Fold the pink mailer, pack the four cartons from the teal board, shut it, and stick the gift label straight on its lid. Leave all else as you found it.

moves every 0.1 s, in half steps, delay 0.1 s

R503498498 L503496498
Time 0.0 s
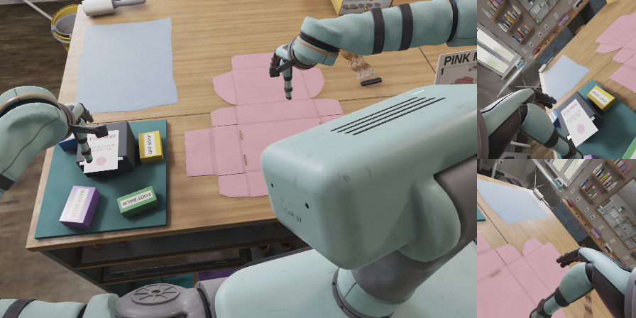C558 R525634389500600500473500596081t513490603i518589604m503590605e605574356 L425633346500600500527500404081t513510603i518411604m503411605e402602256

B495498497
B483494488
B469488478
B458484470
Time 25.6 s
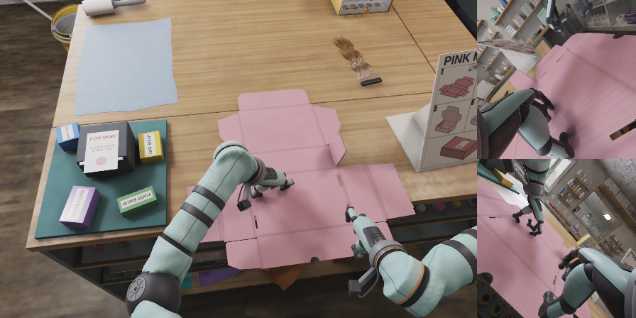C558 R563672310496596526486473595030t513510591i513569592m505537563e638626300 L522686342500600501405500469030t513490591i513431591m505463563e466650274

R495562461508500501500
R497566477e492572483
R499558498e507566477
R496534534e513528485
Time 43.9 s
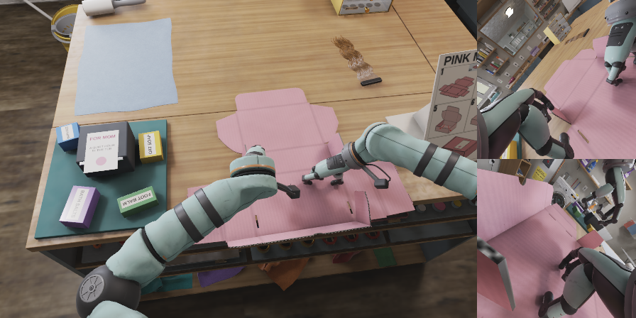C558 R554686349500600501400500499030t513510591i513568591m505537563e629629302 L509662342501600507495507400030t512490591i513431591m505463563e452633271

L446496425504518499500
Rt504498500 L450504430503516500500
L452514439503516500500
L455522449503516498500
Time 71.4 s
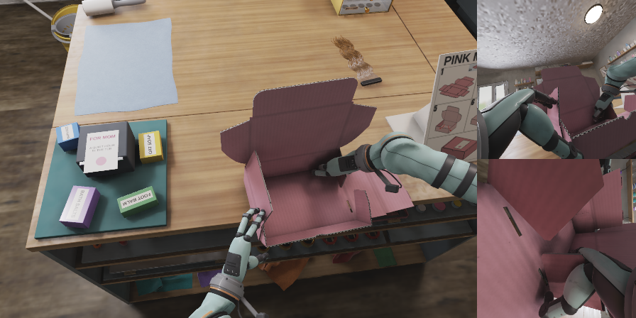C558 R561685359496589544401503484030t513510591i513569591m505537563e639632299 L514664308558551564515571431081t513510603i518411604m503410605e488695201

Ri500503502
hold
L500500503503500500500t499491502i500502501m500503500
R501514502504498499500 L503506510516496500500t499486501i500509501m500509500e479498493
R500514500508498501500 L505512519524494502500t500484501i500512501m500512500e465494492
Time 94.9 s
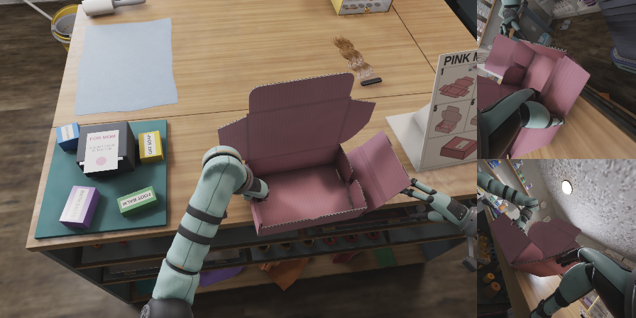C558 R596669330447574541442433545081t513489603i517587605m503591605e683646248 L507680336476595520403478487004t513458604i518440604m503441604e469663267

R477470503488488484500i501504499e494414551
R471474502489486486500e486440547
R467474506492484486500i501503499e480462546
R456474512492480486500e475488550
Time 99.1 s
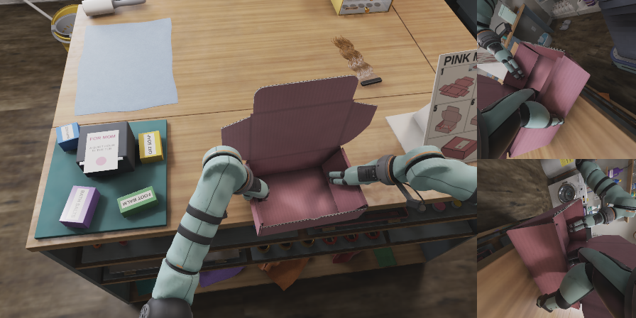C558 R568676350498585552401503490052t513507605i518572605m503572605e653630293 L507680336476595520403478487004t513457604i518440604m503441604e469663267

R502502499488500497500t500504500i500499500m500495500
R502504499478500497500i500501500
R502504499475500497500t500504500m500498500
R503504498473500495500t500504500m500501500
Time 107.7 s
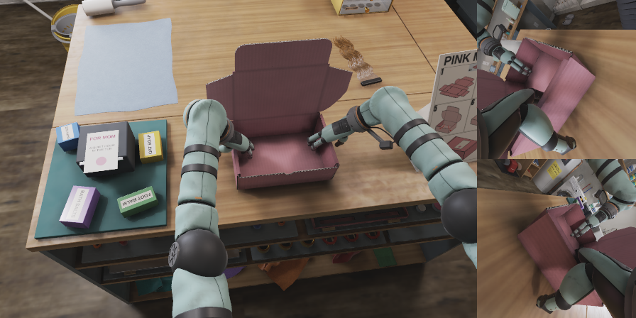C558 R560681376500597522401504486053t513506604i518572605m504572605e599626302 L496680367477595520403479487063t512494604i518410604m503427605e485634286

Li501512503
Li501510502
hold
Li501509502
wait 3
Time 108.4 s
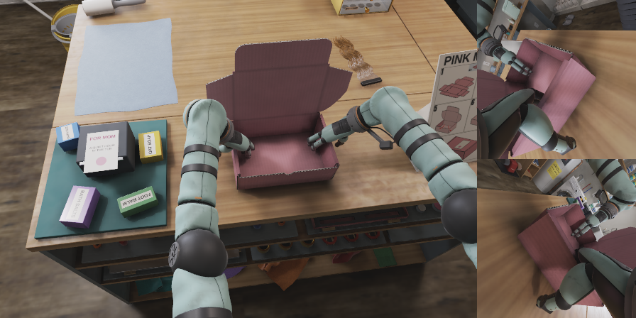C558 R560681376500598522401504486053t513506604i518572605m504572605e599626302 L496680367477595520403479487059t512494604i518417606m503427605e485633286

hold
hold
Li501507501
hold
Li501506501
hold
hold
hold
hold
Li500505501
hold
hold
hold
Li501504501
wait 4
L498504494500500500500
R498496491 L499502493499498493500i501504501
R495496491 L499500493500498487500
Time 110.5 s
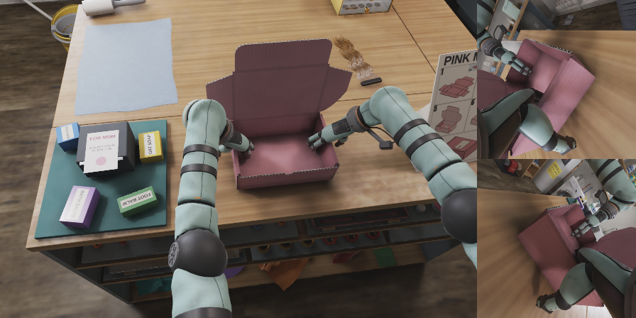C558 R560681376500598522401503486053t513506604i518572605m504572605e599626302 L496680367478595520403480487059t512494604i518416606m503427605e485633286

R495494491e508504501 L501498492503498485500
R494492489e517504502 L504496489503498485500i500501500
R495492487e516504500 L504494489502500483500i499498499
R497492487e507504499 L504492492501500489500i499499499
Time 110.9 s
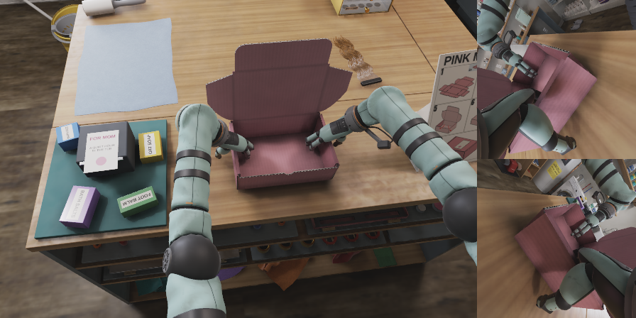C558 R558681376501598522401504486053t513506604i518572605m504572605e601627303 L497680367488597521401491485058t512494604i519420606m503427605e482637284

R499492488e497502500 L505492493i499500499
R498492491 L505492493i500502499
R498488491 L505488493i500503500
L502490493i500504500
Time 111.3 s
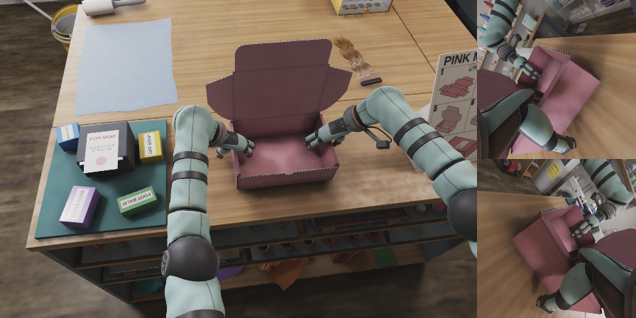C558 R557680376500598522401504486053t513506604i518572605m504572605e602627303 L498679367493597521401496485058t512494604i517420605m503427605e481638284

R501494492 Li500504500
Li500505500
Li500505500
R503494490500502500500
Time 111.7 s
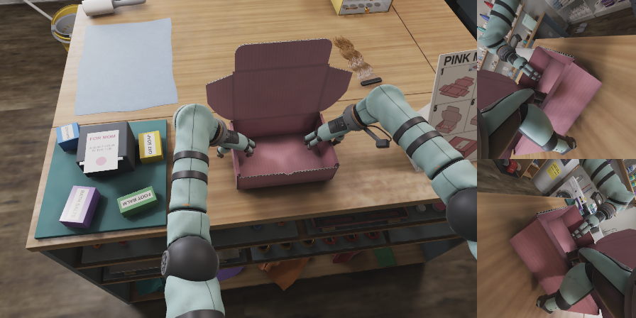C558 R557679376500598522401503486053t513506604i518572605m504572605e602626303 L498678367493597521401496485055t512494604i518425605m503427605e481638284

hold
R503494490 L502492493502500499500
R503482490 L502482493
R504470489 L501472494
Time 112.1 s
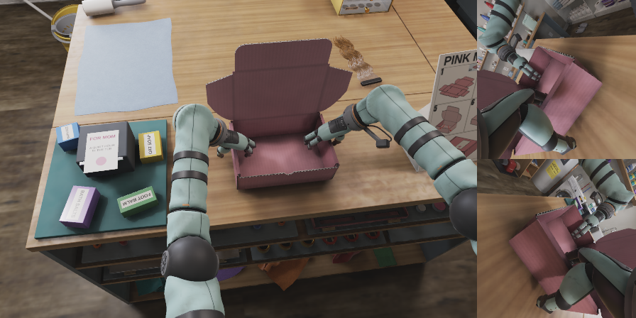C558 R557678376500598522401503487053t513506604i518572605m504572605e604627303 L498678367493597522401496485054t512494604i517428605m503427605e481638284

R506466488503500500500 L499466493
R507464487503504498500 L503464490501498502500
R503464485505510491500 L506464488504490512500
R498464481511516481500 L508466484506482521500
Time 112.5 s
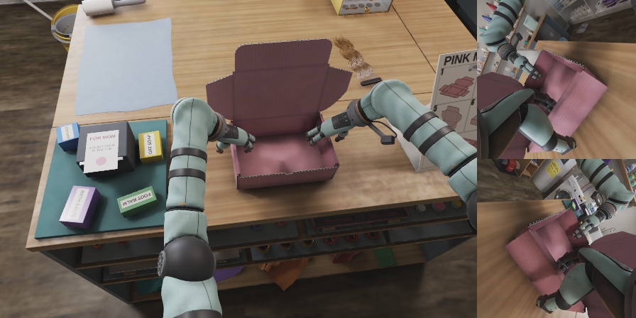C558 R558672375502597523401505488053t513506604i518572605m504572605e612625304 L498672366493597522401496485053t512494604i517428605m503427605e480638284

R496468475513520477500 L508470478507480525500
R492470473508522481500e513458500 L512470476504480522500
R485468468495520491500 L522468473493480508500
R477468467486514501500 L532470473483484495500
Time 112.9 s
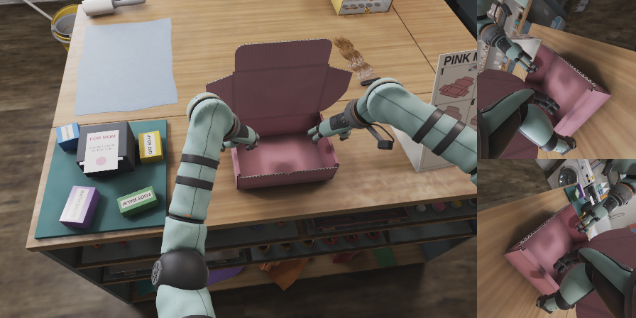C558 R557665371520593530402520503053t513506604i518572605m504572605e620617304 L500665363473593524407480470053t512494604i517428605m503427605e477643281

R468484472488508504500 L540484479488492494500
R465498482 L540498489
R479502489 L523502494
hold
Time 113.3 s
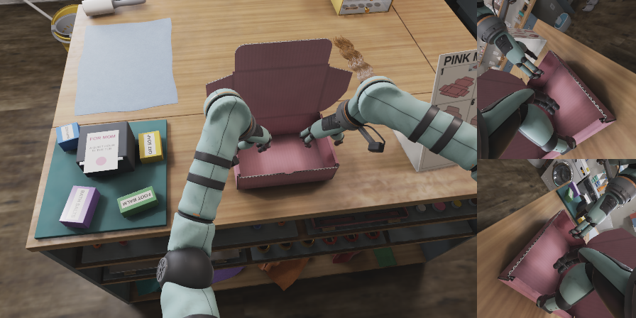C558 R551662365521595521402520509053t513506604i518572605m504572605e617614305 L508662359474595515409480465053t512494604i517428605m503427605e480643282

hold
hold
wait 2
R503496495 L501496494
hold
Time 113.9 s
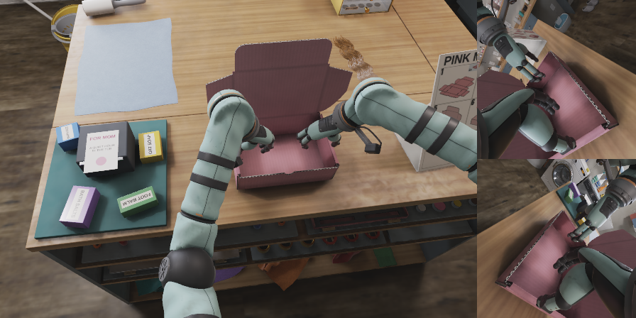C558 R550663364521595521402519509053t513506604i518572605m504572605e617614305 L508663359474595515408480465053t512494604i517428605m503427605e480643282

hold
hold
R500500497 L499498498
R502502499 L499502498
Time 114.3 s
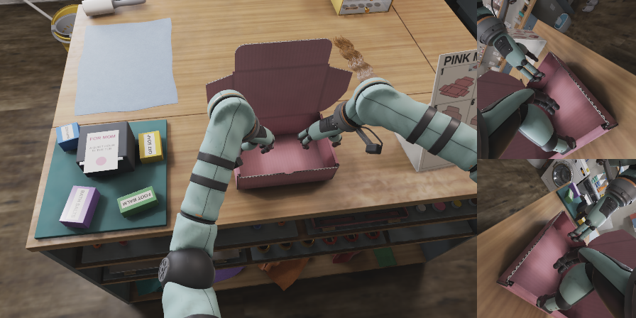C558 R551662364521595521402519509053t513506604i518572605m504572605e617614305 L508663359474595515408480465053t512494604i517428605m503427605e480643282

R503506498 L500504497
R502508496 L499508496
R500512497 L499512496
R500514497 L500516497
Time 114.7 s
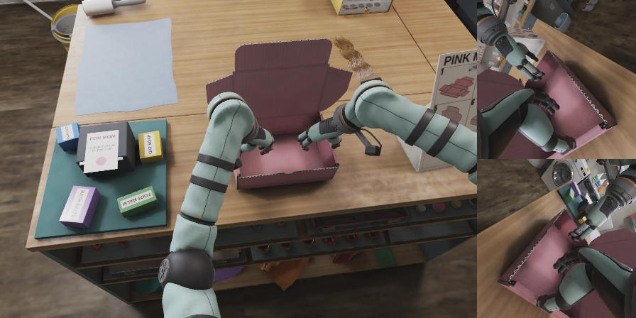C558 R551665364521595521402519509053t513506604i518572605m504572605e617615305 L508665359474595515408480465053t512494604i517428605m503427605e480644281

R500514497 L500514497
R500514497 L500514497
R502516499 L499516498t502498501
R503518500t502502501 L498518501t504497501
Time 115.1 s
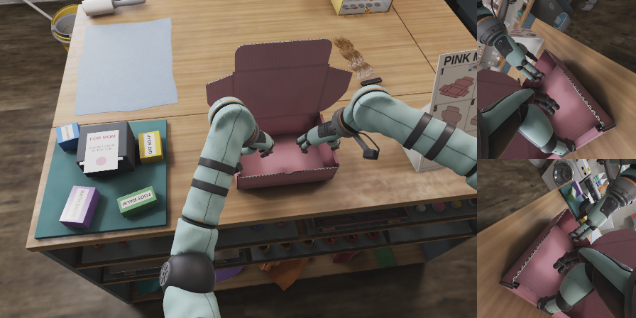C558 R551667364521595522402520509055t510505604i518572605m504572605e617617305 L509667358473595515409480465056t509496604i517428605m503427605e480645281

Lt505496501
Rt505503501 Lt507494501
Rt507503501
Rt508504501 Lt509493501
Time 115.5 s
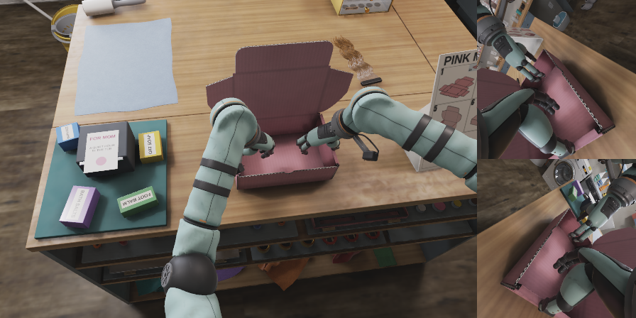C558 R551667363522595522403520509055t508505604i518572605m504572605e616617305 L509667358472595515409479465057t508497604i517428605m503427605e481645281

Lt509492501
R502512503t506505501i500497500m500497500 L496512501t510495502i500496500m500497500
R502496503t504510501i500492500m500492500 L496498501t511502502i500491500m500491500
R502480503t504513501i500489500m500489500 L497480502t512507502i500486500m500486500
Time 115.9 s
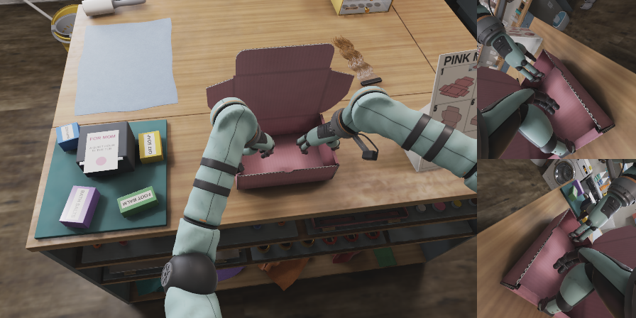C558 R551667364522595522403521509053t510505604i518571605m504571605e616617305 L509667358472595515409479465058t510497604i518426605m503426605e481645281

R501468502t502512500i500495500m500495500 L497468500t510513499m500486500
R500460497500500503500t501505500i500495500m500495500 L496462495500498497500t506514496i500493499
R503462495497508502500t500503500 L497464492499494496500t496508498i500496499
R509470498492516503500t500502500i500496500 L495470494495488494500t493504499
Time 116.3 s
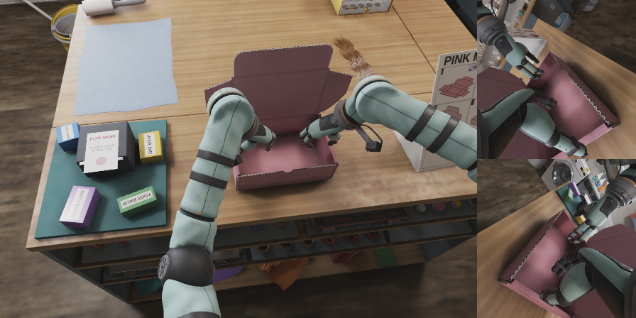C558 R551661365521596520402520510034t513516605i518562605m504563605e617614305 L508661359474596514409480464081t521509604i518413605m503411605e480642282

R512476503489520506500t501512497i500491498m500495499 L492474499492484493500t492501500
R518480506488520504500t500503500i500498500m500499500 L486478501492482493500
R525482506488522504500t500499500i500502500 L480480500492482493500
R527482502488524504500 L478482497491482495500
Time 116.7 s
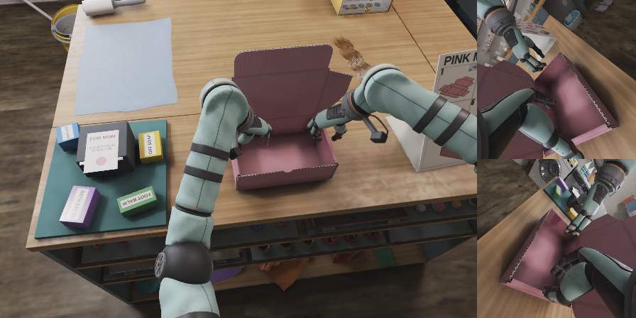C558 R554657366521597509404518522023t513522604i518557605m504559605e617611304 L506656359478597506413483454081t513511603i518411604m503411605e479638283

R528482501488524504500m500501500 L478482494491482495500
R532482503489524506500 L475482494492480493500
R534484501489524506500 L473486495492480493500
R534486498491522505500e516488498 L473488495491480495500
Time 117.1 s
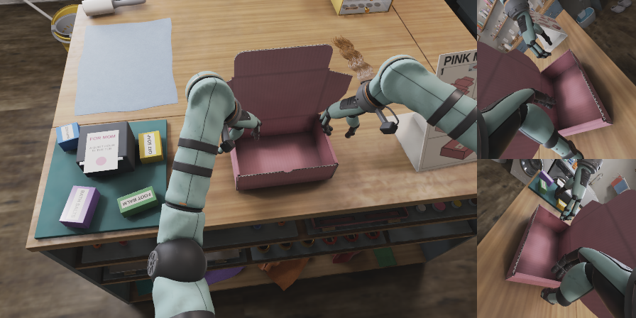C558 R561653367517598497409517538030t513518604i518561605m504560605e620609304 L500653358483598496420484443081t513511603i518411604m503411605e477635283

R535486496495520504500 L473492495492480496500
R535484493501518504500 L476494496495478497500
R539486488502516503500 L478496494502476499500e491512495
R544486481502516503500 L477496493505472503500e485522491
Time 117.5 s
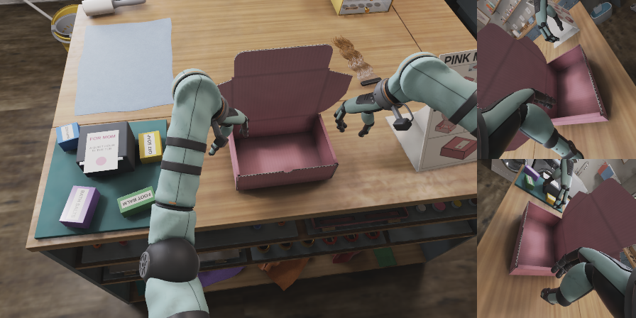C558 R568650366513599492415515551030t513518604i518561605m504560605e628606303 L495652358487599489429483431081t513511603i518411604m503411605e474634283

R544484475502516503500 L474496493508470507500e481522489
R546484471501516504500 L473498491509468505500e479520486
R550484466501516504500 L471498489509468505500
R553486461502514503500 L470500488509470508500
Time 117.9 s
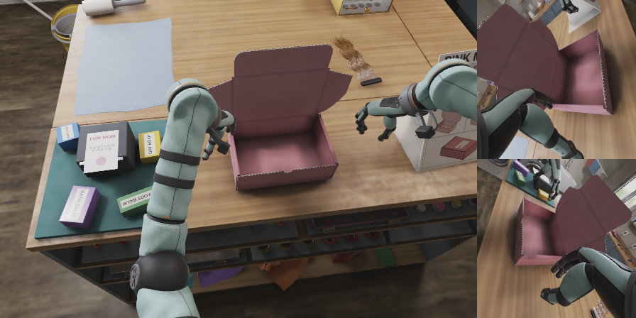C558 R578648362509599493422512562030t513518604i518561605m504560605e641603298 L489652357485599492448485416081t513511603i518411604m503411605e469639280

R558488457502514503500 L472502487509468508500
R558488454502516503500 L472504484511468507500
R560488450501516504500 L474504483511468507500
R562488446501514504500 L472504481509468508500
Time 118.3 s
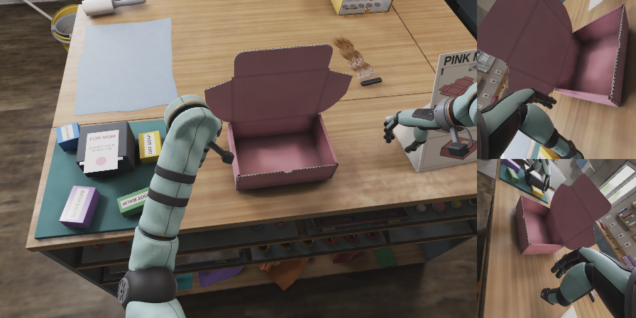C558 R591645353506600495430508571030t513518604i518561605m504560605e657600289 L483653354481598495471490405081t513511603i518411604m503411605e464644275

R564488442502514503500 L474506480510466510500
R566490438502514503500 L476508478510466510500
R568490434502514503500 L474510477512466509500
R568490431504514502500 L476514476513466510500
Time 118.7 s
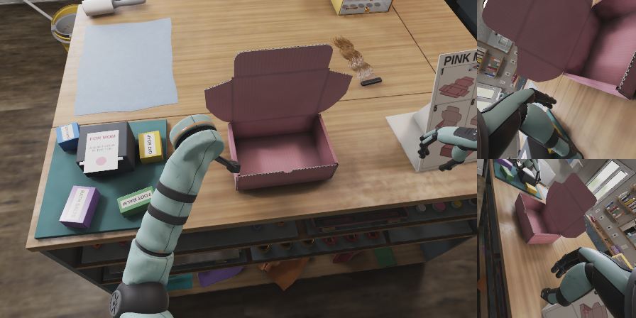C558 R605644340502600497438504578030t513518604i518561605m504560605e671597275 L477655350476597497497496400081t513511603i518411604m503411605e460648271

R570492430504514502500 L479516476511466511500
R567494433501514502500 L482516476510468510500
R541494458500508500500 L490508485507480505500
R513496485500502500500
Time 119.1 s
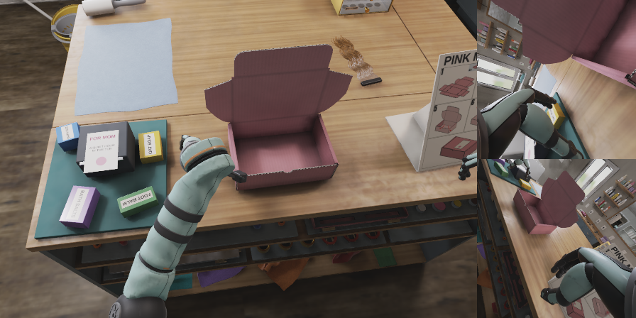C558 R620643327500600500446500584030t513518604i518561605m504560605e682594254 L473659345469595499521506402081t513511603i518411604m503411605e459654267

hold
hold
hold
L499496496
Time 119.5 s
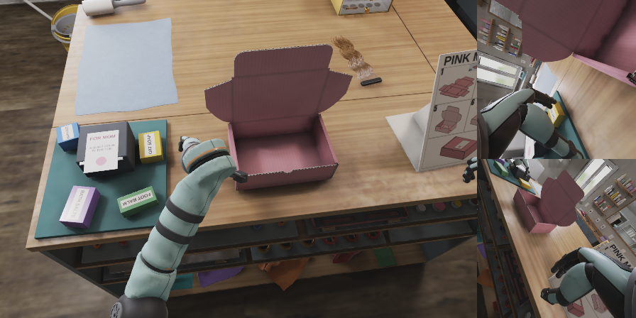C558 R621643326500600500446500584030t513518604i518561605m504560605e683594252 L472659345469595498522506403081t513511603i518411604m503411605e459654267

hold
R498496497
L498498497
hold
